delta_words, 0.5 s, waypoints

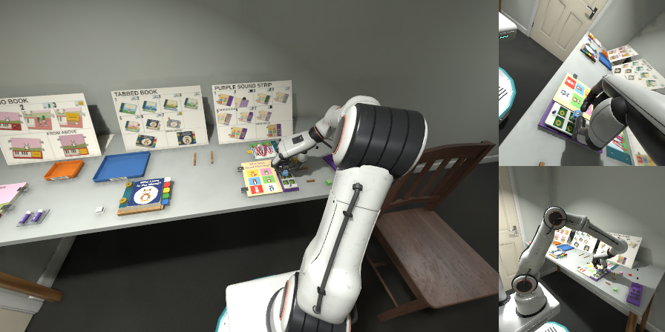R 154 590 567, -10 99 6, -99 -10 -8, 4, tips 25 48 154, 25 83 157, 9 63 89, -14 61 80, -32 60 72. Base. Camera 639, 0 70 71, 100 0 0

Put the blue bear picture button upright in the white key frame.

R down 7 tipaway 0 close 4t501508497i502493496m500500500r500500500l501500500 B500500500
